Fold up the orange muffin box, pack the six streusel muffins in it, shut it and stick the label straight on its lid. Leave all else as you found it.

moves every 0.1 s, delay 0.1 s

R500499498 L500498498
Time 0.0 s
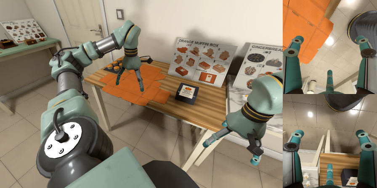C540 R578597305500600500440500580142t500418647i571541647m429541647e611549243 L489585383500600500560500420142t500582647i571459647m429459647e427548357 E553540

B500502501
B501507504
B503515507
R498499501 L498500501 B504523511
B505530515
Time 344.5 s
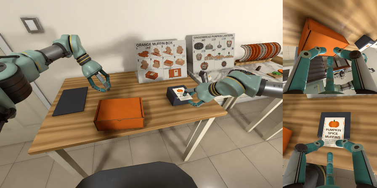C540 R566605373469575558590544491037t500473647i523513647m477513647e631543290 L455587373548586486536495593023t500520647i517490646m483490646e413538311 E492540

R494505521e487502520
R496500514e490500514
hold
hold
hold
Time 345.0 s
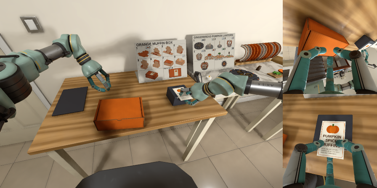C540 R564607380469575558590544492037t500473647i523513647m477513647e628543294 L455586373548586486536495593023t500520647i517490646m483490646e413538311 E492540

hold
hold
Rt500505500i495497500m505497500
R500499499
R501499498t500505500i495497500m505497500
R501499497t500505500i495497500m505497500
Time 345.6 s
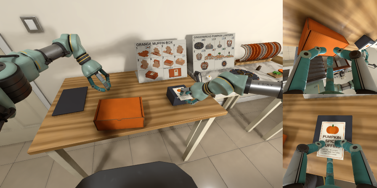C540 R564606380469575558590544492029t500477647i520511647m480511647e628543295 L455586373548586486536495593023t500520647i517490646m483490646e413538311 E492540

R500499496t500505500i494498500m505497500
R500498495t500505500i494498500m505497500
R500499495t500505500i493498499m505497500
R500499495t500505500i492498499m505497500
R500499496t500505500i493498499m505497500
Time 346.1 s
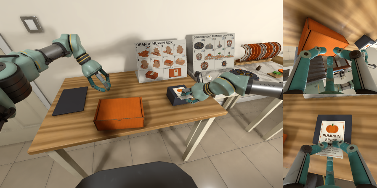C540 R565606379469575558590544492014t500486647i516506648m488507647e628543293 L455586373548586486536495593023t500520647i517490646m483490646e413538311 E492540

R500499495t500505500i492498499m506497500
Rt500505499i491498498m506497499
R499499495t500501500i495501498m506496499
R499500495t500504498i491499496m506497496
R500500494t500506497i488497494m509495494
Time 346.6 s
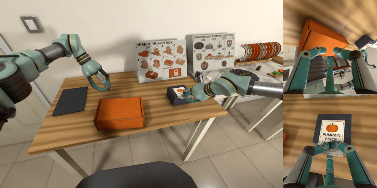C540 R565606378469575558590544492007t500489647i513504647m491505648e629543293 L455586373548586486536495593023t500520647i517490646m483490646e413538311 E492540

hold
hold
hold
R500500495
R500497495
R500493494
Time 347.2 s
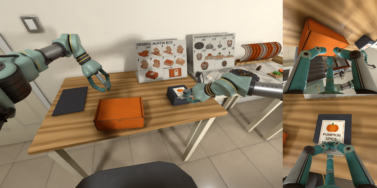C540 R565606378468575559589544492003t500490647i509500645m492505647e629543292 L455586372548586486536495593023t500520647i517490646m483490646e413537311 E492540

R500488493
R501481492
R501467493i496501499m505496497
R498455493t500502499i497501499m503497498
R488445490500501500500
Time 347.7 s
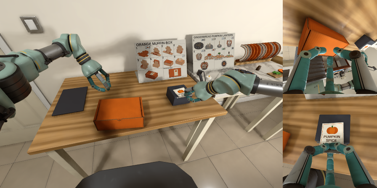C540 R566601376469575558590544492000t500491646i507501645m494505646e630542290 L455586373548586486536495593023t500520647i517490646m483490646e413537311 E492540

R475443487e492473505
R456455483500502500500
R440471482500503500500
R429486481
R424493482500503500500
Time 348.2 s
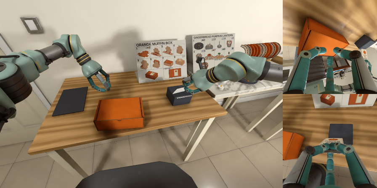C540 R553583371470575559589544489000t500491646i508502645m494505646e625532296 L455587373548586486536495593023t500520647i517490646m483490646e413538312 E492540

R422495482500503500500
R422496481500503500500e441476548
R422496481500504500500
R422496481
R422496481500503500500
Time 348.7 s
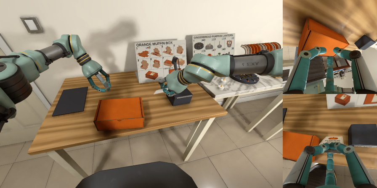C540 R523582365473576560589543485000t500491646i508502645m494505646e603523313 L455587373548586485536495593023t500520647i517490646m483490646e413538311 E492540

R422497481500503501500
R423497481500503501500e418484529
R425497481500503501500e418486523
R433496483500503500500e424488516
R442496485500503500500 L501500497
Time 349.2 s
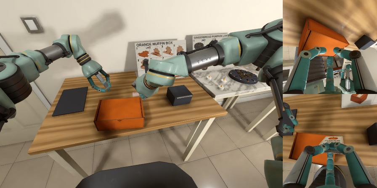C540 R494582358475576561588544481000t500491646i508502645m494505646e573516324 L455587372548586486536495593023t500520647i517490646m483490646e413538311 E492540

R455497488 L505505498
R466498491 L509509499
R479498494 L509508499
hold
L503501498
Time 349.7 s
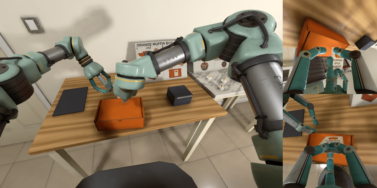C540 R478581355477576561588544479000t500491646i508502645m494505646e558515326 L457589373548586485536495593023t500520647i517490646m483490646e414539312 E492540

hold
hold
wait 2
R501499499501501500500
R502499499 L501499498
R502499499
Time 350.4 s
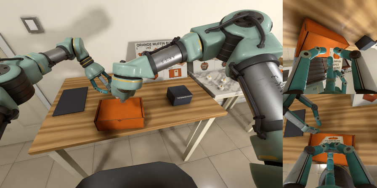C540 R478581354477576561587544479000t500491646i508502645m494505646e558515326 L458590373548586486536495593023t500520647i517490646m483490646e414540312 E492540

R502499499500500500500
hold
hold
hold
R501504501500503502500
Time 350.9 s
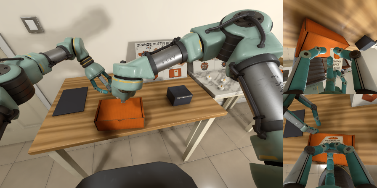C540 R478581354477575561587544479000t500491646i508502645m494505646e558515326 L458590373548586486536495593023t500520647i517490646m483490646e414540312 E492540

R500508502500505505500
R500512502500507506500
R500512502500506507500
R501508501
hold
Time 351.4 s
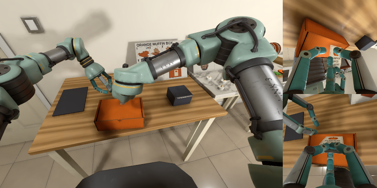C540 R478585355476574563583549474000t500491646i508502645m494505646e558518327 L458590373548586486536495593023t500520647i517490646m483490646e414540312 E492540

R501501500500501501500
hold
R500499499 L501499497
hold
hold
hold
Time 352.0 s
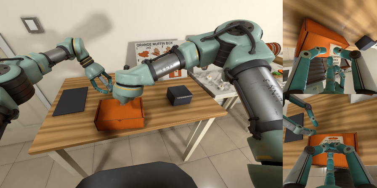C540 R478586356476574563582550472000t500491646i508502645m494505646e558520328 L458590373548586486536495593023t500520647i517490646m483490646e414540312 E492540

hold
R500500499
R500502499500499499500 L502499497500499501500
R500505499 L508501493495494507500
R501507498 L516504489489488513500
R501509494 L523506484483483519500
R502512488 L528508482480480522500
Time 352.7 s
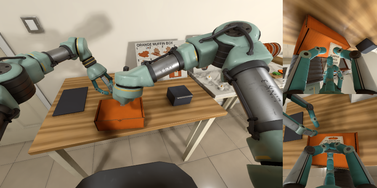C540 R478588356476574563583549473000t500491646i508502645m494505646e558521328 L461591371541589482527507596023t500520647i517490646m483490646e418538313 E492540

R502516484 L530509480479478524500
R502519482 L531511480480478523500
R502521484 L531513481483482519500
R501521486 L530515484488487514500
R501521489 L525516487493493508500
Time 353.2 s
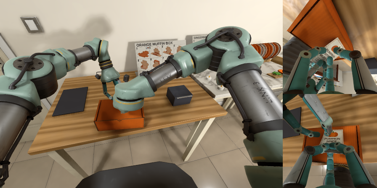C540 R478595350476574563583549473000t500491646i508502645m494505646e555524330 L472596364522592467496534594023t500520647i517490646m483490646e434537317 E492540

R501519491 L519515491
R500513494 L512513493
L507511496
L504509497500500500500
R500499498 L502508497
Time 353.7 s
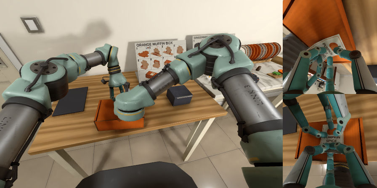C540 R479600348476574563583549473001t500491646i508502645m494505646e553528331 L477601362520592465492537593023t500520647i517490646m483490646e437540317 E492540

L501506498
L500505497
L500504497
Lt500503501
L500503497
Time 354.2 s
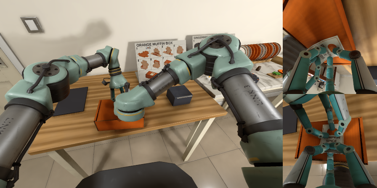C540 R479600348476574563583549473001t500491646i508502645m494505646e553528331 L477603362520592466492536593021t500517645i517490646m483490646e437542318 E492540

Lt500505502
Lt500506502
Lt500507503
hold
Lt500508503
hold
R499499500 Lt500509504
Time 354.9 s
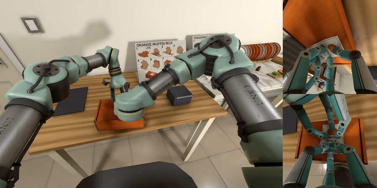C540 R479600348476574563583549473001t500491646i508502645m494505646e553528331 L477603362520592466492536593022t500517645i517490646m483490646e437542318 E492540

Lt500509504
Lt500510504
Lt500510504
Lt500511504
hold
Lt500512504
R500499499t500501500i498500500m502498499
Rt500499500i500499500m500499500
Rt500498500i501501500m499501500 Lt500513505
